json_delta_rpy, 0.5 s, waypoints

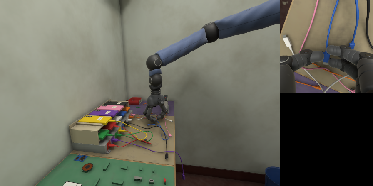R 823 -247 825, 6 -9 -99, 68 73 -2, 6, tips 0 -16 158, 15 9 160, -15 15 159. Base. Camera 495 499 1200, 49 -84 -23, -87 -49 -5

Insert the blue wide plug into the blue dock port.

{"arm": {"position": {"x": 0.7, "y": 0.5, "z": 11.5}, "rotation": {"roll": 0.0, "pitch": -0.1, "yaw": 0.1}, "grip": 0.00, "thumb": {"thumb_x": 0.0, "thumb_y": 6.2, "thumb_z": -2.5}, "index": {"index_x": 0.0, "index_y": -6.0, "index_z": -2.7}, "middle": {"middle_x": 0.0, "middle_y": -5.2, "middle_z": -1.6}}, "base": {"forward": -0.1, "left": -0.1, "turn_left": 0.0}}
